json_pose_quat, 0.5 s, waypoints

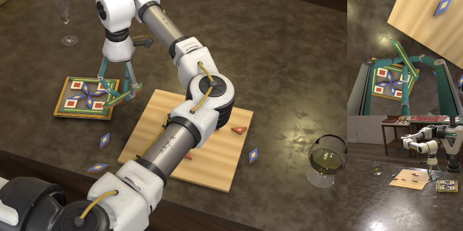R 623 28 879, 0 0 -100, -100 -9 0, 19, tips 0 -15 199, 16 9 200, -13 7 199. Base. Camera -238 -502 1820, 64 28 -72, 40 -92 0
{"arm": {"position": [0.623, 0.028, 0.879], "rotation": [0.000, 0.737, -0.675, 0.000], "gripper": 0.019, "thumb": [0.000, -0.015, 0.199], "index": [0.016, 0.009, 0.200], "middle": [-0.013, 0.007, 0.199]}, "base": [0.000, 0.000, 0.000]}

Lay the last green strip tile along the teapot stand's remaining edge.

{"arm": {"position": [0.592, 0.167, 0.879], "rotation": [-0.004, 0.885, -0.466, -0.002], "gripper": 0.005, "thumb": [0.000, -0.011, 0.198], "index": [0.009, 0.005, 0.197], "middle": [-0.009, 0.007, 0.198]}}
